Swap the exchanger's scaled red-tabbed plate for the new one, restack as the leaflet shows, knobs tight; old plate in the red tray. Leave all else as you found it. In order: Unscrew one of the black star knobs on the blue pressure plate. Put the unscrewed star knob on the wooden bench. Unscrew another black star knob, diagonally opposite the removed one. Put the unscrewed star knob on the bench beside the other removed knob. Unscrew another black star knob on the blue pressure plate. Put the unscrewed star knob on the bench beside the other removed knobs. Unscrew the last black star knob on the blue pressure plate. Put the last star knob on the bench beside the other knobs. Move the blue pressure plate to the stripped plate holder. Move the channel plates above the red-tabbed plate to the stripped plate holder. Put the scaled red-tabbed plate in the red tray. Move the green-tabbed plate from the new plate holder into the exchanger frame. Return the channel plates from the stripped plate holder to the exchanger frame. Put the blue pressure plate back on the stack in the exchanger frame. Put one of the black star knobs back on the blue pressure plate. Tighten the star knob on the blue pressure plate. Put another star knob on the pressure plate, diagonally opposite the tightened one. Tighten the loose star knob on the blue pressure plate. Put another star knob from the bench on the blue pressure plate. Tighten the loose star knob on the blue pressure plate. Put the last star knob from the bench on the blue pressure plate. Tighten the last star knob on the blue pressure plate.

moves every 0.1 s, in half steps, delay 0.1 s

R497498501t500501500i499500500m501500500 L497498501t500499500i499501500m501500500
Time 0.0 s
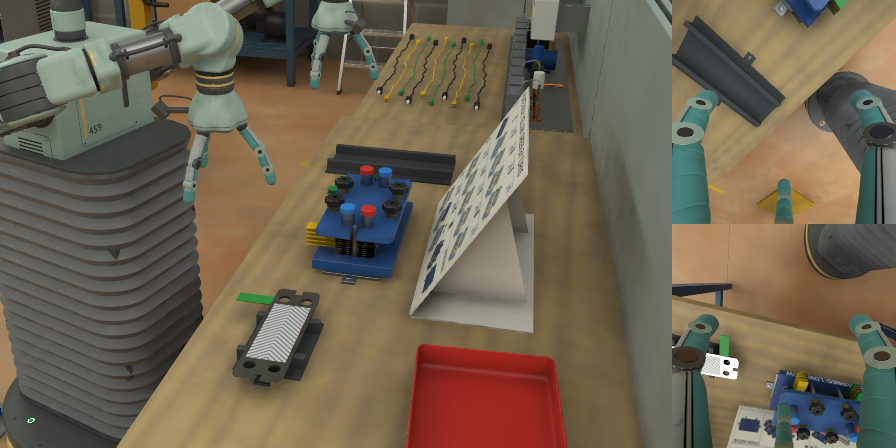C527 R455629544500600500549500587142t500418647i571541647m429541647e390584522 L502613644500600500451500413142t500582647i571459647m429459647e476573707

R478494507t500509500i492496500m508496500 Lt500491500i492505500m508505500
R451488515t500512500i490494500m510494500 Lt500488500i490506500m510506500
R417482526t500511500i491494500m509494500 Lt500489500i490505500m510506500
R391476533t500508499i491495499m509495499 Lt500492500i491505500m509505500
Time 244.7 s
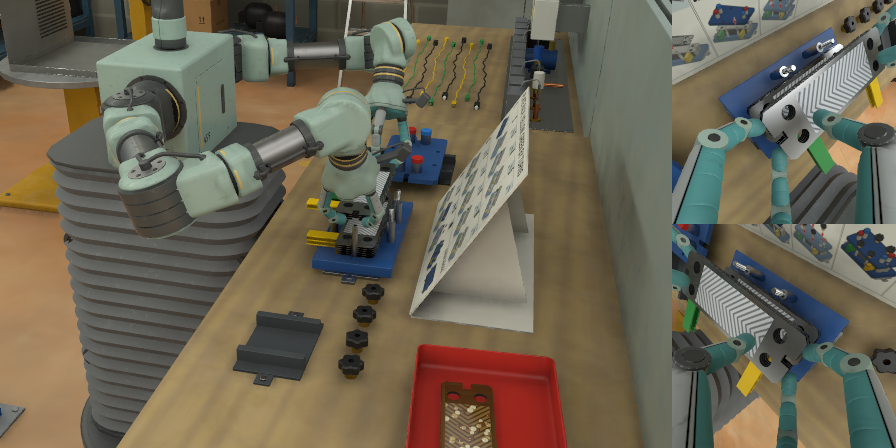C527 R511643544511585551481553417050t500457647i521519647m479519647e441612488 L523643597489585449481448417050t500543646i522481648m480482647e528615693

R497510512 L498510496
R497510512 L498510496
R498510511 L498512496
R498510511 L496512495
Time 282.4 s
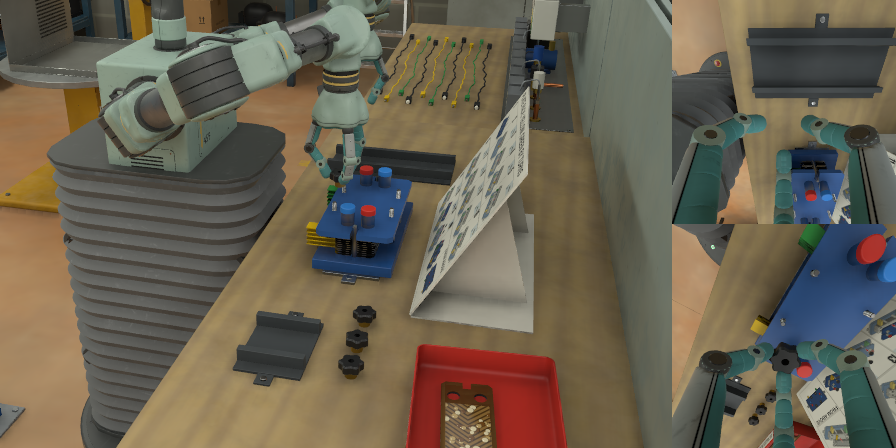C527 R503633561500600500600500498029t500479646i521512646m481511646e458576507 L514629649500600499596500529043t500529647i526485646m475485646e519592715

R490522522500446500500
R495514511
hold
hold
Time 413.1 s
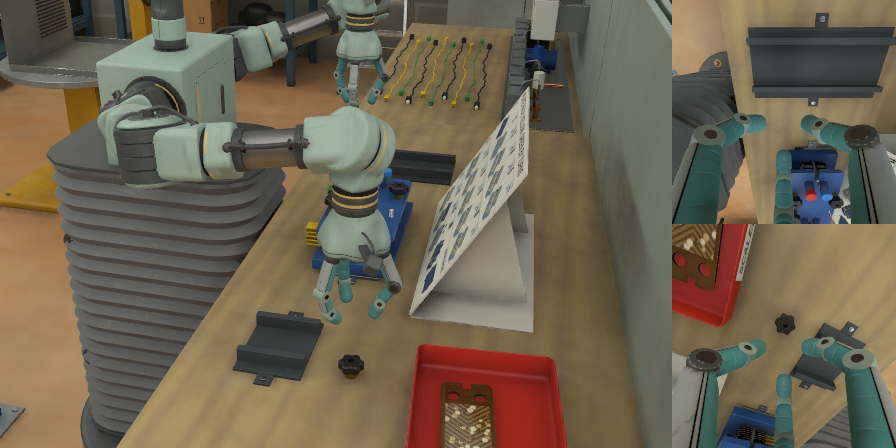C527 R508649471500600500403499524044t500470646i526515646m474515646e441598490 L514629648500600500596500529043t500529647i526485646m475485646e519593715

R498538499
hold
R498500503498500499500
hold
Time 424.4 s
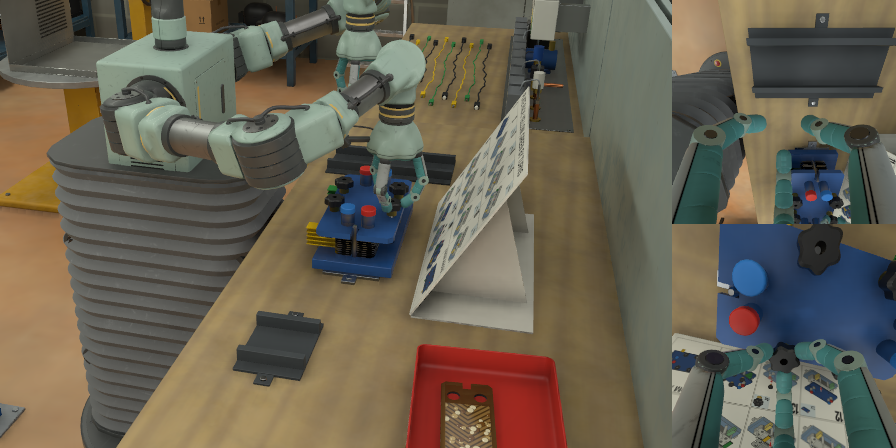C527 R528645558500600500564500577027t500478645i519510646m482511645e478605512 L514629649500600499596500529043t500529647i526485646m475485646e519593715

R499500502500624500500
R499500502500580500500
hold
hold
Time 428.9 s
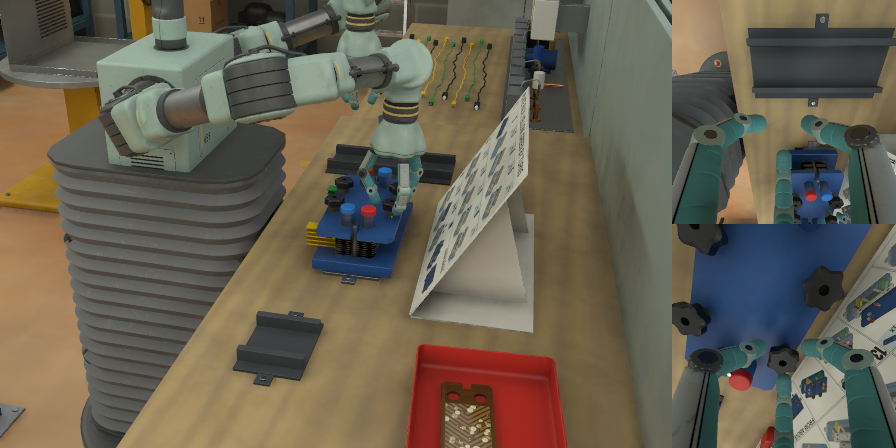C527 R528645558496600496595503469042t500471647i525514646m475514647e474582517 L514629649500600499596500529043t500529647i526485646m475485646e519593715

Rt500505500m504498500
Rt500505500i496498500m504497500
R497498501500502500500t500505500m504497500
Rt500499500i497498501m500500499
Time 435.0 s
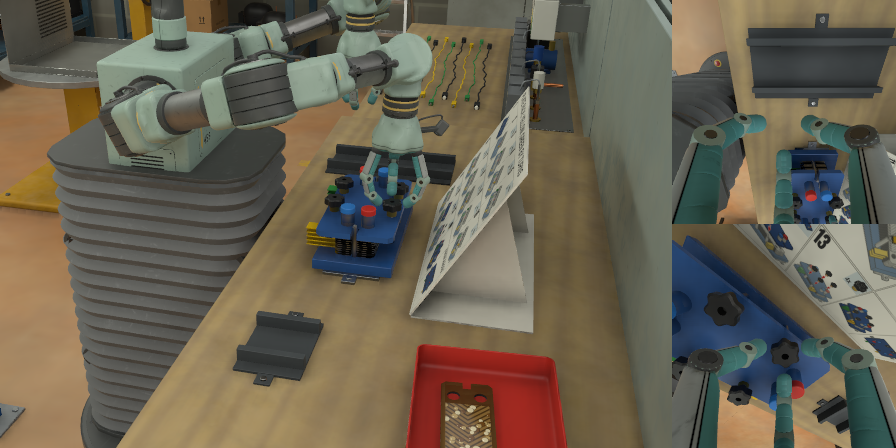C527 R527643558496600497517498402043t500470647i526515647m475515646e474583517 L514629649500600499596500529043t500529647i526485646m475485646e519593715

R499504502506352506500
R498510499507352504500
R498514499507358504500
R498512499503398502500
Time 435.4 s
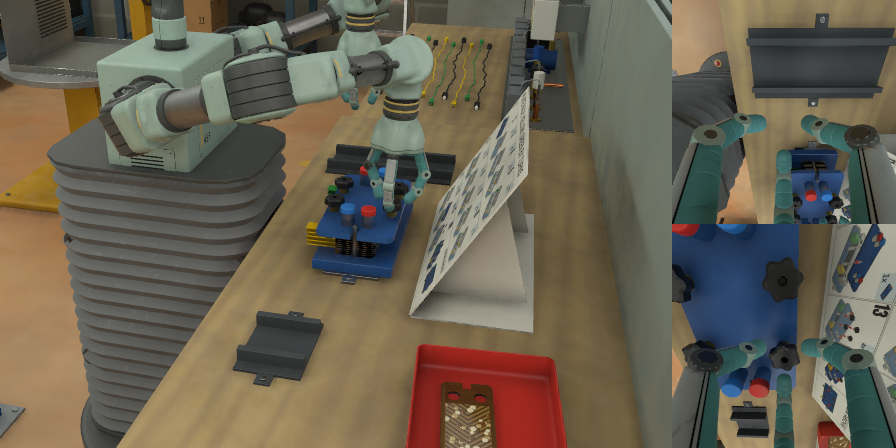C527 R528645558496600497584502446043t500470647i526515647m475515646e474582517 L514629649500600499596500529043t500529647i526485646m475485646e519593715

R497506501502442501500
hold
R497498501
hold
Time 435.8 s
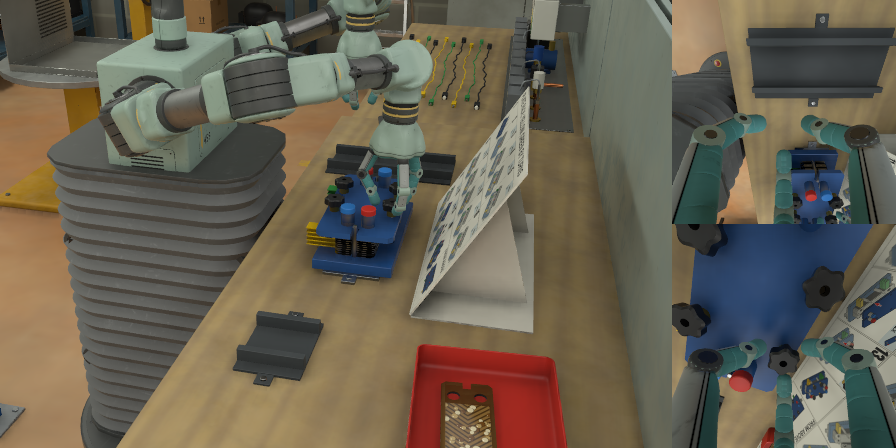C527 R528646558496600496595503469043t500470647i526515647m475515646e474582517 L514629649500600499596500529043t500529647i526485646m475485646e519593715

hold
Rt500505500i496498500m503498500
R497498501500502500500
Rt500505500i496498500m503498500
Rt500505500i496498500m503498500
Rt500505500i496498500m503498500
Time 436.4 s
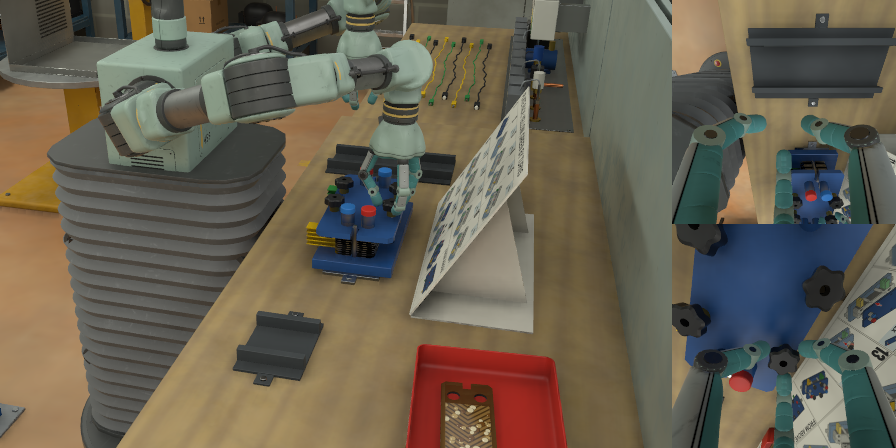C527 R528646558496600497595503469036t500475647i522513647m477513646e474582517 L514629649500600499596500529043t500529647i526485646m475485646e519593715

R497498501500504500500t500500499i496498500m499500500
R497498501498524499500t500499500i498499500
R498498499498550499500t500513494i485491492m515491493e506512499
R498498499498588496500t500524489i474485483m528484484
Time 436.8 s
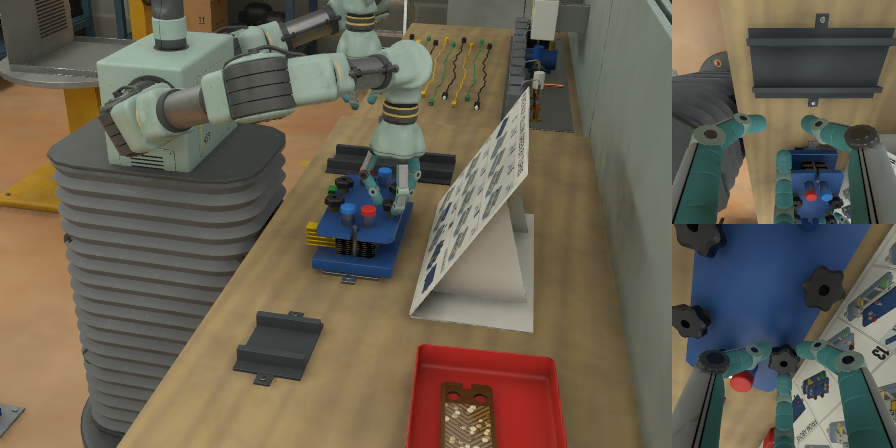C527 R528646559496600496593503463033t500476647i520511647m477513646e474582517 L514629649500600499596500529043t500529647i526485646m475485646e519593715

R498498499496618495500t500522490i475486485m526485486
R498496499494638494500t500524488i472485482m528482483
R497496501493646496500t500525487i470485480m528481481
R497496501493648496500
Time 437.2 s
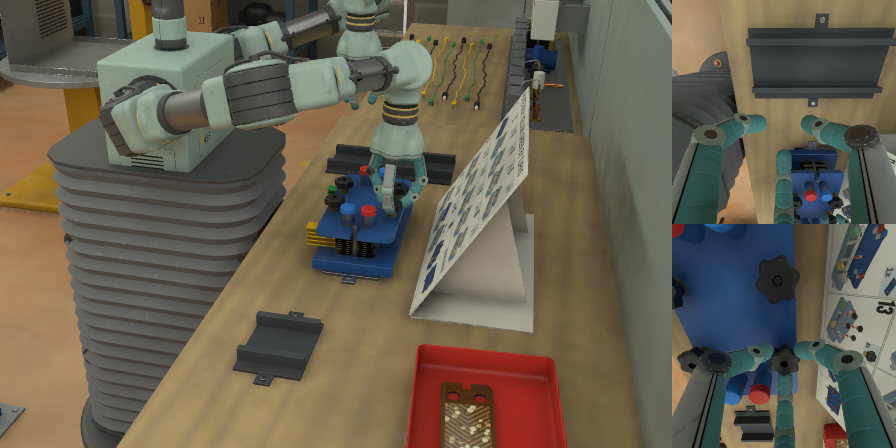C527 R528646558496600497552500415029t500479646i519510646m480513646e475585516 L514629649500600499596500529043t500529647i526485646m475485646e519593715

R497496501493648496500t500524488m527481482
R496496499493648496500t500526486i468483478m530480479
R496496499493648496500t500528484i465481474m533478475
R494496501493650496500t500531481i462479469m536476471e510522499
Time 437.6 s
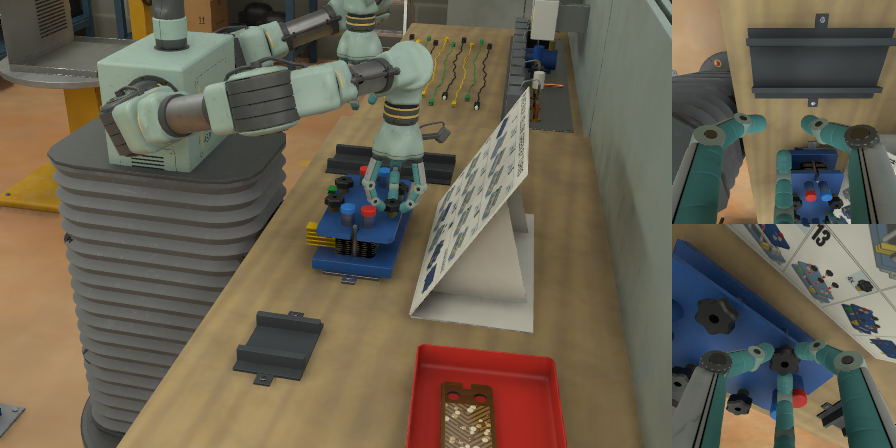C527 R528646558496600497472496404028t500479646i519511646m480513646e475587516 L515629649500600500596500529043t500529647i526485646m475485646e519592715

R494496501493650496500
R494496501493650496500
R493496503493648496500i462480469
R493496503493648496500
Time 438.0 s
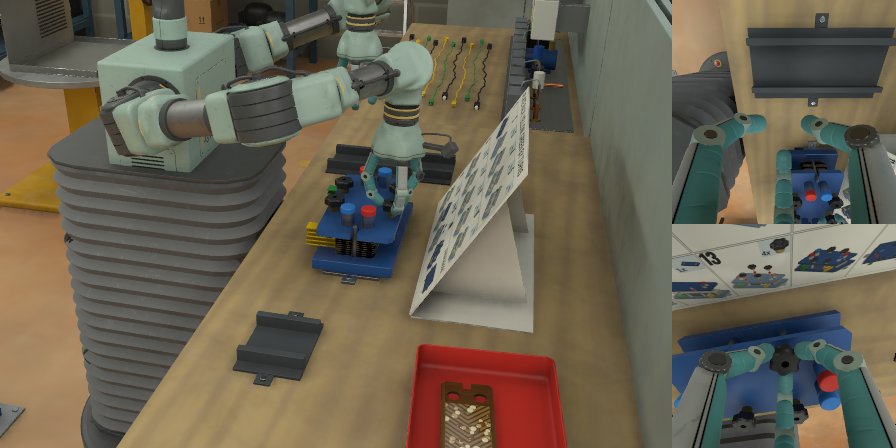C527 R528646558496600498410495457028t500480645i519510646m480513646e476590514 L515629649500600500596500529043t500529647i526485646m475485646e519592715

R495496504492648497500
R495496504492648497500
R494496506492648497500
R496496507493648496500e514530504
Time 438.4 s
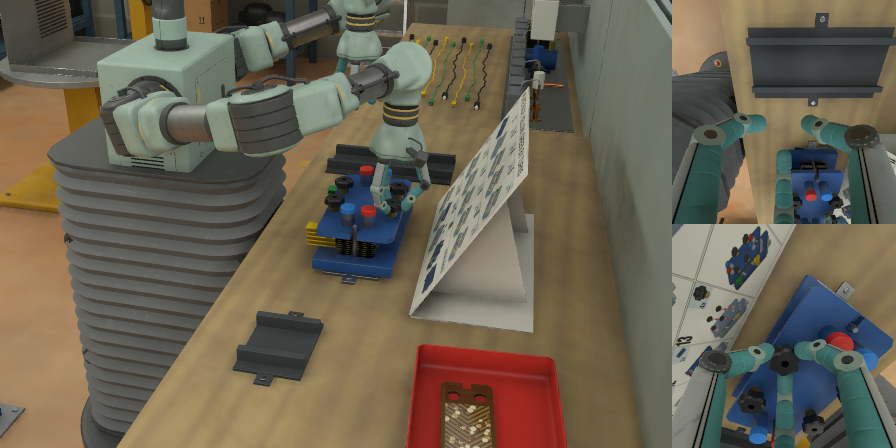C527 R528646558496600497408498538028t500480646i519510646m481513645e476594514 L514629648500600500596500529043t500529647i526485646m475485646e519592715

R496496507493648496500e514530504
R497496505495648497500e514532504
R497496505495648497500
R498496506495648497500i461481469m534476473
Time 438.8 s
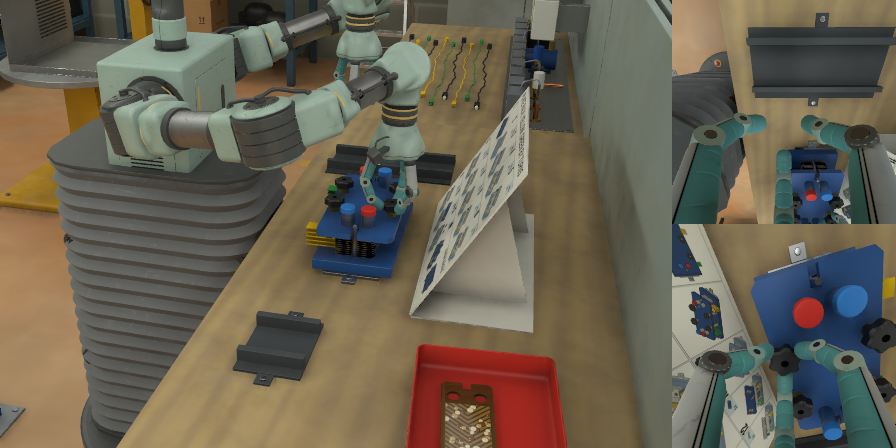C527 R528646558497600497466502594028t500479646i519510646m481512645e477599513 L514629648500600500596500529043t500529647i526485646m475485646e519593715

R498496506493648496500
R498496506492648497500
R499496504494642498500
R499496504497602498500
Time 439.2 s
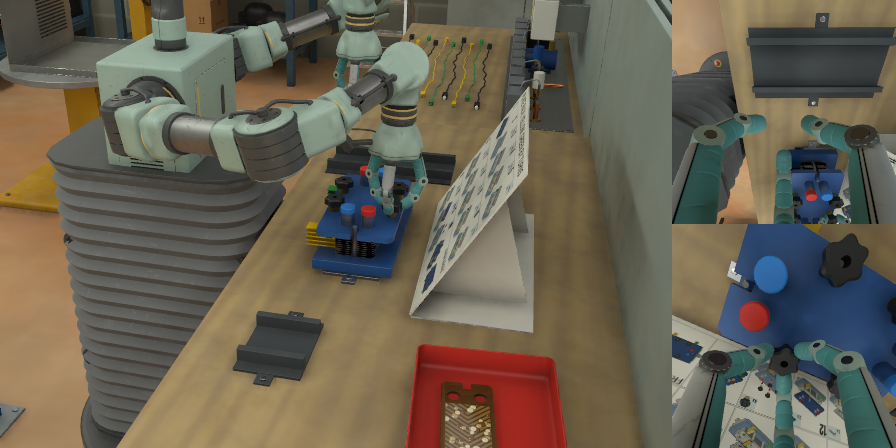C527 R527646558496600497547505588028t500479646i518511646m480511645e479603514 L514629649500600500596500529043t500529647i526485646m475485646e519593715

R501496503498558499500
R501496503
Ri464480470m537479473
hold
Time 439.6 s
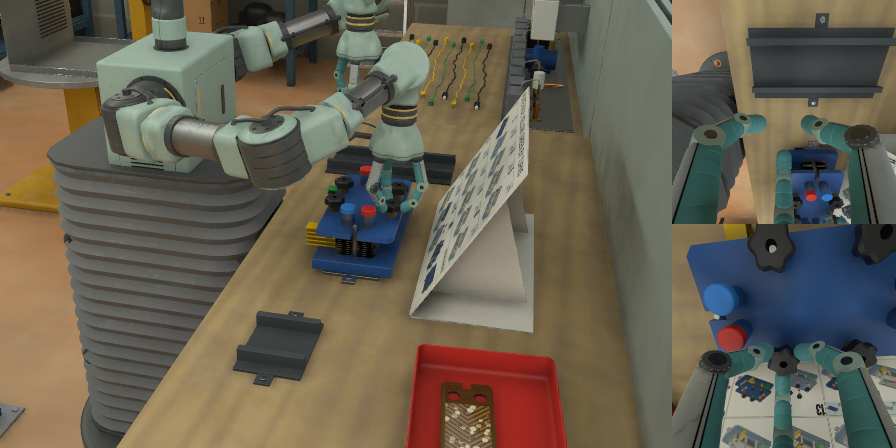C527 R527646558496600497575505566028t500479646i517511646m479510645e479604514 L514629649500600500596500529043t500529647i526485646m475485646e519593715

hold
R501492503t500517492i479488488m521488489
R501486503500494500500t500499500i499500500m500499500
R502482501500474500500t500499500i501501500m499500500
R500478500502448501500t500498500i502502500m498501500
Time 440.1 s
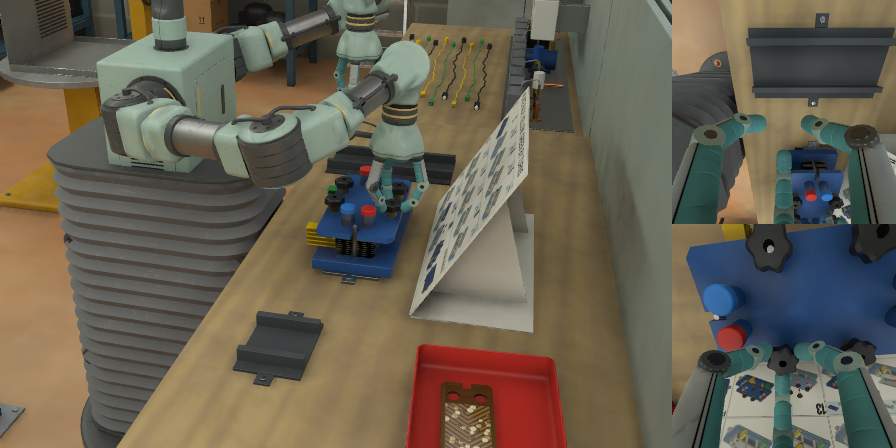C527 R527646558496600497573505568032t500476647i519512647m477510646e479603514 L515629649500600500596500529043t500529647i526485646m475485646e519593715

R499480502503412502500t500498499i502502499m498502499
R497488501505382503500t500496499i505503499m496503500
R497496501507362504500t500495500i506502500m498503501e496476502
R497498501506354506500
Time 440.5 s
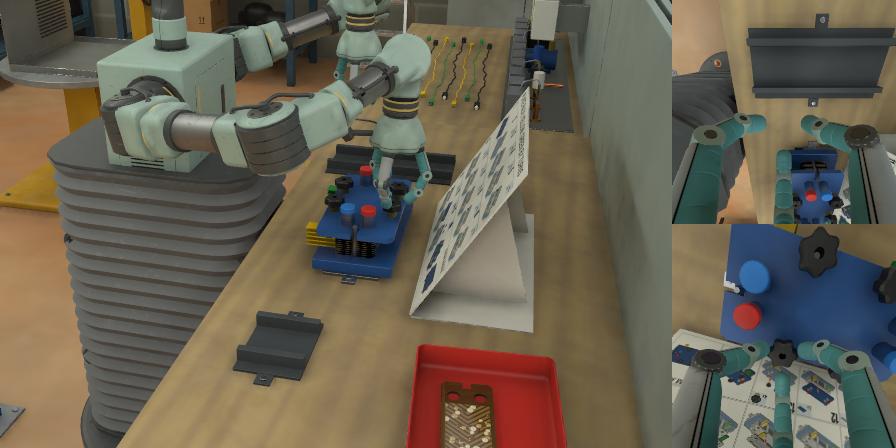C527 R528643558496600497524504597040t500472646i523514646m475513646e478598514 L514629649500600499596500529043t500529647i526485646m475485646e519593715

R497498501506352506500m500502501
R497498501505352503500
R497496501507352504500
R497498501507352504500
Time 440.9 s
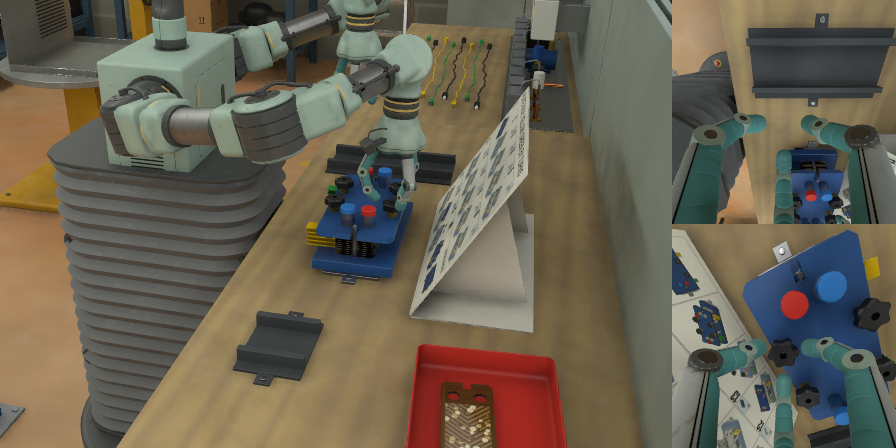C527 R528643558496600497444501583043t500470646i525515646m474515647e477594515 L514629649500600499596500529043t500529647i526485646m475485646e519593715

R497496501507352504500
R497498501507352504500
R497498501505352503500
R497498501505352503500
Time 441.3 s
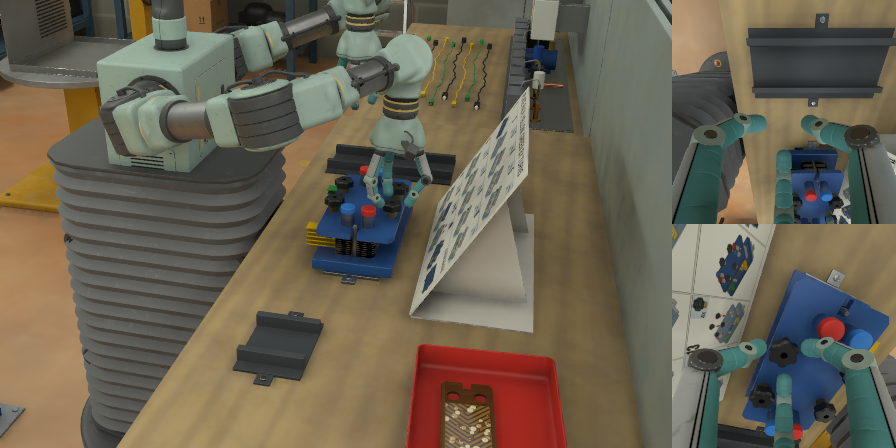C527 R528643558496600497401496515043t500470646i525515646m474515647e476590515 L514629649500600499596500529043t500529647i526485646m475485646e519593715

R497496501507350504500
R497496501507350504500e501488506
R498496499507352504500
R497498501507352504500
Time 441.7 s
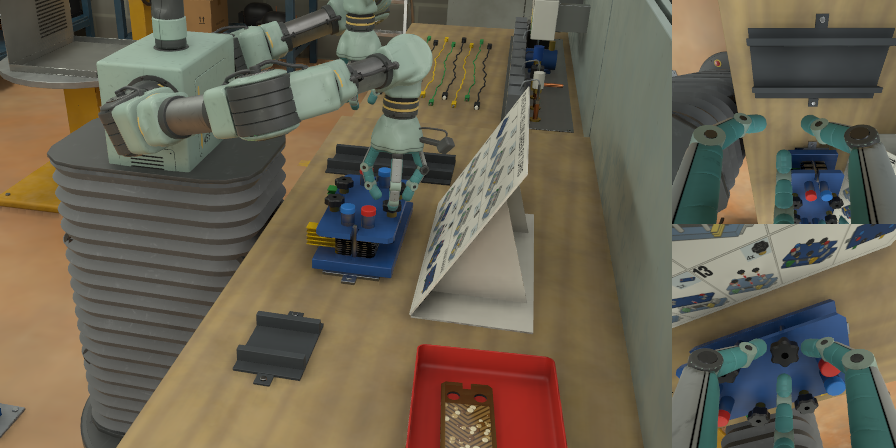C527 R528643559496600497423495436043t500470646i525515646m474515647e475587516 L514629649500600499596500529043t500529647i526485646m475485646e519592715

R498498499505352503500
R497498501505352503500
R497498501505352503500
R497498501506352506500
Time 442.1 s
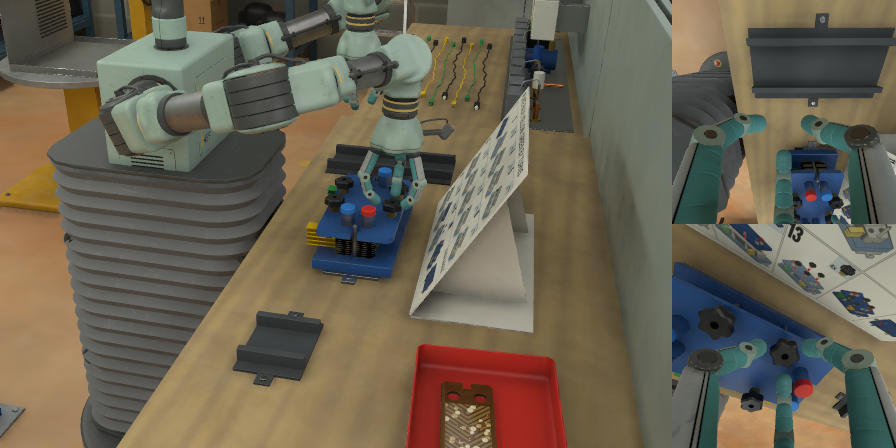C527 R527644558496600497496496400043t500470646i525515646m474515647e475584516 L514629649500600499596500529043t500529647i526485646m475485646e519592715

R499500502506350506500
R500504500506350506500
R497510501507352504500
R498514499507360504500
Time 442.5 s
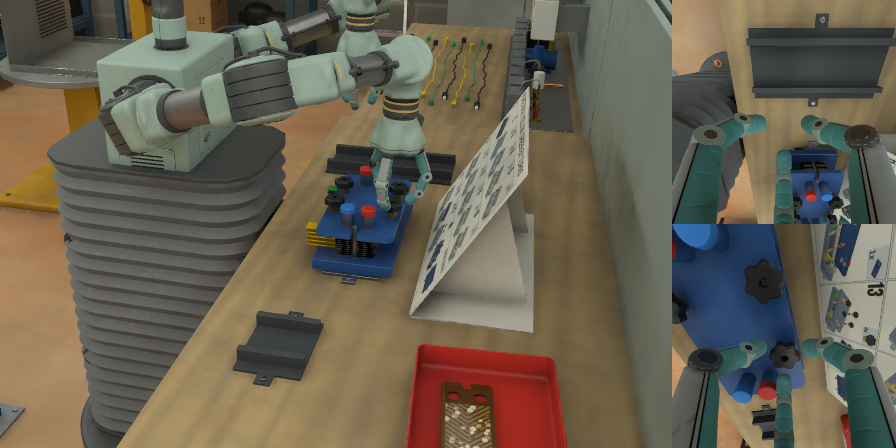C527 R528644558496600496564500423043t500470646i525515646m474515647e474582517 L514629649500600499596500529043t500529647i526485646m475485646e519592715

R497512501505398503500
hold
R497500501500480500500
R497498501
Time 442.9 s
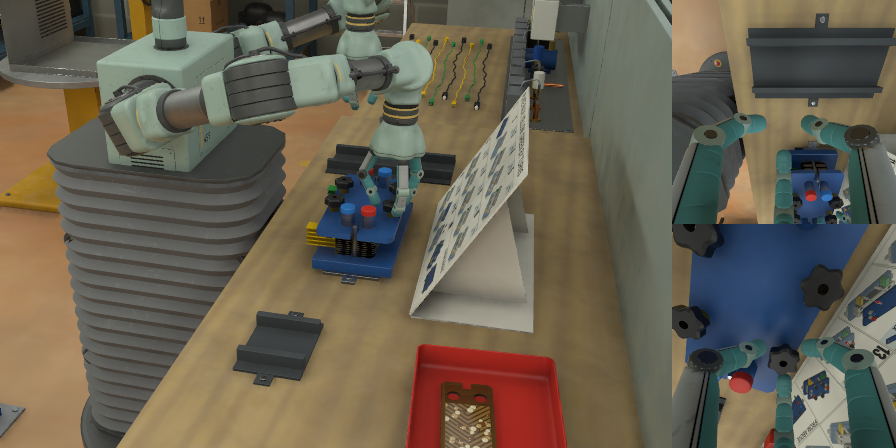C527 R528646558496600497595503468043t500470646i525515646m474515647e474582517 L514629649500600499596500529043t500529647i526485646m475485646e519592715

hold
hold
Rt500505500i497498500m504497500
R497496501
Rt500505500i497498500m504497500
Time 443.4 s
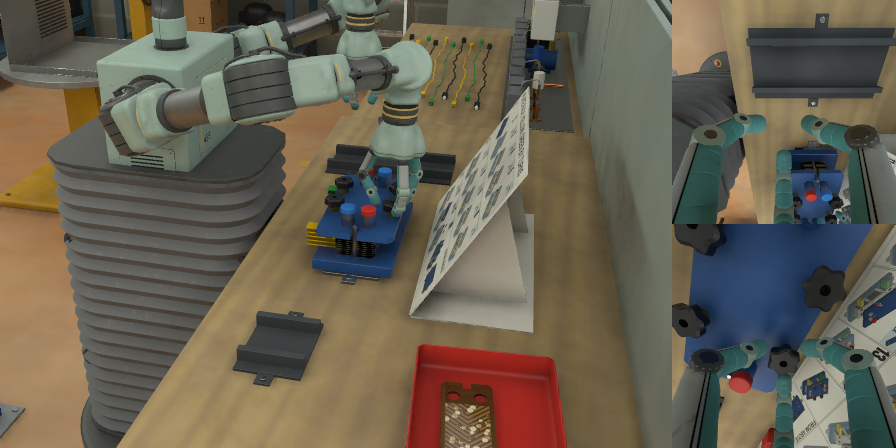C527 R528646558496600497595503469038t500474646i524514646m477513647e474582517 L514629649500600499596500529043t500529647i526485646m475485646e519592715

Rt500505500i496498500m504498500
Rt500505500m501500500
R497496501500504500500t500500501i496498501
R499498502498522499500t500499500
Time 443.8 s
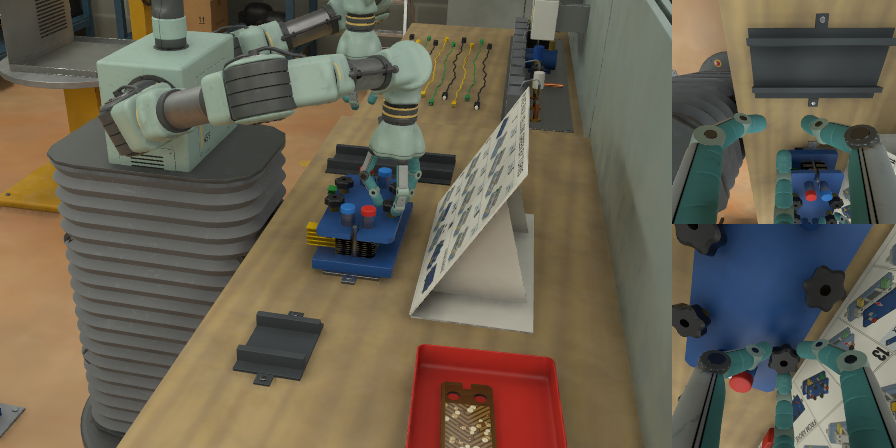C527 R527646558496600497595503468033t500477647i521512647m478513647e474582517 L514629649500600499596500529043t500529647i526485646m475485646e519592715

R500498500498550499500t500507497i493496497m509494496
R498498499497586498500t500520490i479488487m524486487
R498498499496618495500t500527486i472485481m531481480
R497496501494638494500t500525487m529482481
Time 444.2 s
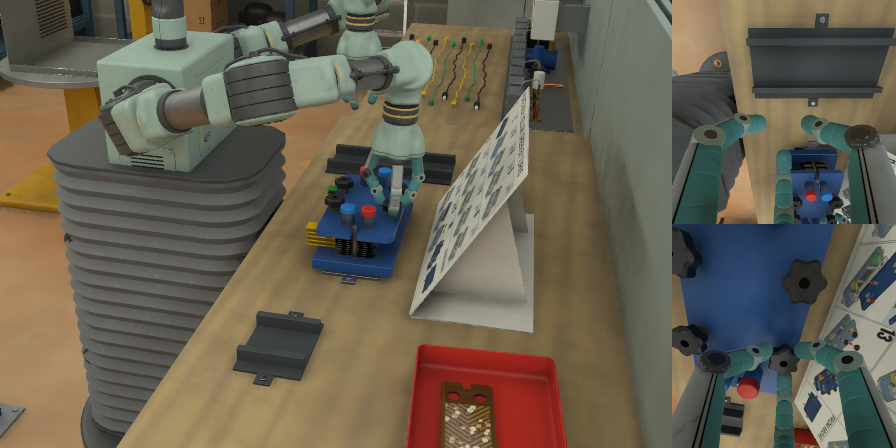C527 R528646558496600497576501435029t500478646i519510646m480513646e475583517 L514629649500600499596500529043t500529647i526485646m475485646e519592715

R497496501494646494500
R497496501494648494500t500525487i471485481m530480480
R497496501493648496500t500528484i468483476m533478475e508522498
R497496501493648496500t500529483i466482474m534477473
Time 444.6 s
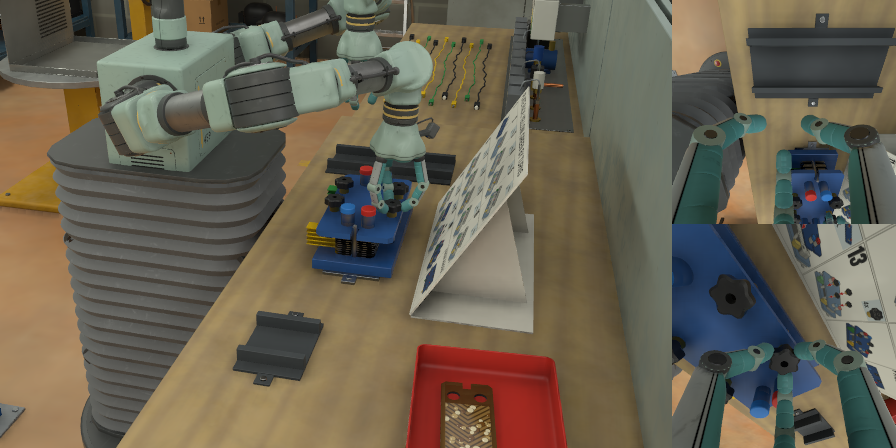C527 R528646558496600497503497400028t500479646i519510646m480513646e475585516 L515629649500600499596500529043t500529647i526485646m475485646e519592715

R497496501493648496500t500530482i465481472m535476471
R494496501494650494500t500531481i463480470m537475469
R494496501493650496500
R494496501493650496500
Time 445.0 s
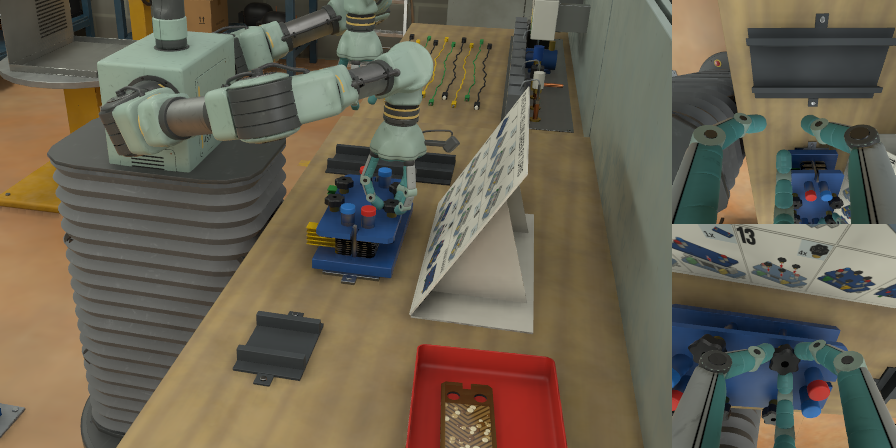C527 R528646558496600497428495431028t500480645i519511646m481513646e475589515 L515629649500600500596500529043t500529647i526485646m475485646e519592715

R495496504493648496500
R495496504493648496500
R495496504493648496500
R495496504493648496500i462480469m535475471
